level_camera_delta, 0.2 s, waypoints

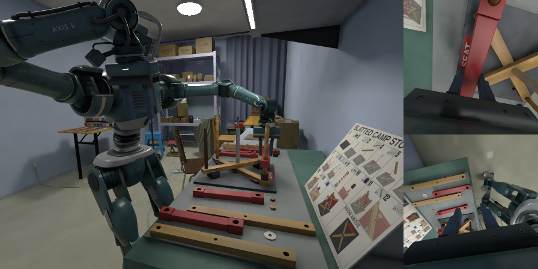R -152 39 483, 4 98 19, -96 -2 28, 43. L 280 259 841, 0 100 1, -95 0 31, 31. Base. Camera 375, -1 19 98, 100 3 0

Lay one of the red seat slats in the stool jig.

R499499500501500499500 L500532500500500500469 B500500500
